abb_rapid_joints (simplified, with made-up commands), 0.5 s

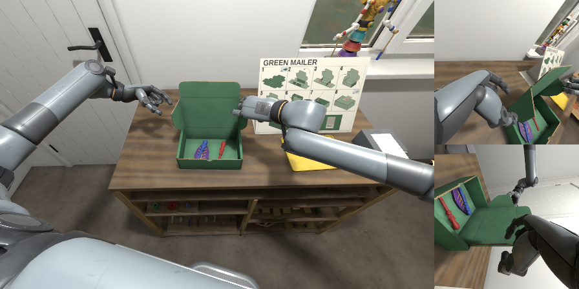R joints 59 52 -77 107 31 -13 -7, 615 48 965, 69 26 -67, -14 96 23, 15, tips 17 24 108, 26 68 109, 6 44 75, -13 40 66. L joints 16 68 -11 87 117 -61 18, 576 340 956, -17 -84 -52, -97 6 22, 28, tips 17 -15 124, 26 -77 125, 6 -43 75, -13 -41 67. Torso joints 658. Base. Head 15 52. Camera 123 20 1405, 59 16 -79, 26 -97 0
T_ROB_R: MoveAbsJ [59.4,51.8,-76.5,106.9,31.3,-12.9,-7.3], v10, fine, tool0;
T_ROB_R: g_MoveTo 15.4;
T_ROB_R: Set_thumb [17.1,24.2,107.8];
T_ROB_R: Set_index [25.9,68.0,109.1];
T_ROB_R: Set_middle [5.6,44.2,74.6];
T_ROB_R: Set_ring [-13.1,40.3,66.2];
T_ROB_L: MoveAbsJ [15.5,67.6,-10.6,87.0,117.0,-61.1,17.6], v10, fine, tool0;
T_ROB_L: g_MoveTo 28.3;
T_ROB_L: Set_thumb [16.7,-15.4,123.7];
T_ROB_L: Set_index [26.3,-77.0,125.0];
T_ROB_L: Set_middle [5.6,-43.5,74.8];
T_ROB_L: Set_ring [-13.1,-40.5,66.7];
Set_torso [657.5];
Set_base [0.0,0.0,0.0];
Set_head [15.0,52.0];

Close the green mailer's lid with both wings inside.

T_ROB_R: MoveAbsJ [59.3,50.1,-76.9,104.1,30.7,-10.7,-8.7], v30, fine, tool0;
T_ROB_R: g_MoveTo 15.9;
T_ROB_R: Set_thumb [17.3,24.2,107.0];
T_ROB_R: Set_index [26.4,68.5,108.7];
T_ROB_R: Set_middle [5.6,44.2,74.7];
T_ROB_R: Set_ring [-13.3,40.5,66.1];
T_ROB_L: MoveAbsJ [16.3,67.0,-11.6,88.0,115.9,-60.0,19.0], v30, fine, tool0;
T_ROB_L: g_MoveTo 28.2;
T_ROB_L: Set_thumb [16.1,-15.4,123.7];
T_ROB_L: Set_index [26.3,-76.7,125.2];
T_ROB_L: Set_middle [5.6,-43.4,74.8];
T_ROB_L: Set_ring [-13.2,-40.2,66.5];
